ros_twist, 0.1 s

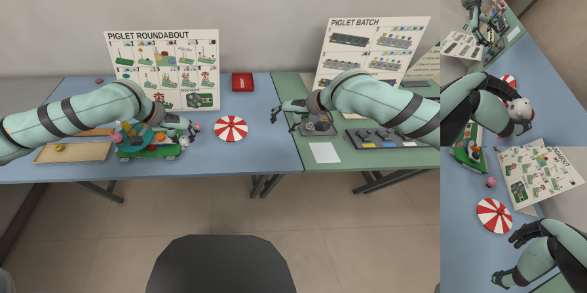R 513 -196 122, 0 0 -100, 70 71 0, 51, tips 13 8 105, 20 71 105, 5 71 106. L 457 120 109, 1 -1 -100, -31 95 -1, 28, tips 13 -17 104, 20 -58 106, 5 -57 105. Base. Head 1 46. Camera 171 1 516, 54 1 -84, 2 -100 0

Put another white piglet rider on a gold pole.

right_twist: {linear: {x: 0.000, y: 0.000, z: 0.000}, angular: {x: 0.00, y: 0.00, z: 0.00}}
right_gripper: {position: 0.050}
right_thumb: {thumb_x: 0.000, thumb_y: 0.000, thumb_z: 0.000}
right_index: {index_x: 0.000, index_y: 0.000, index_z: 0.000}
right_middle: {middle_x: 0.000, middle_y: 0.000, middle_z: 0.000}
left_twist: {linear: {x: 0.022, y: 0.202, z: 0.089}, angular: {x: 0.03, y: 0.03, z: 0.74}}
left_gripper: {position: 0.013}
left_thumb: {thumb_x: 0.000, thumb_y: 0.000, thumb_z: 0.000}
left_index: {index_x: 0.000, index_y: 0.000, index_z: 0.000}
left_middle: {middle_x: 0.000, middle_y: 0.000, middle_z: 0.000}
cmd_vel: {linear: {x: 0.000, y: 0.000}, angular: {z: 0.00}}
head: {pan: 0.00, tilt: 0.00}
